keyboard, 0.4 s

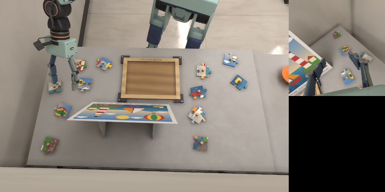R -330 729 334, -14 78 -61, -92 13 38, 90. Base. Camera 895, -1 94 35, 100 1 0

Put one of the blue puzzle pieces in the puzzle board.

> a38 f64 s42 i2 q10 j4
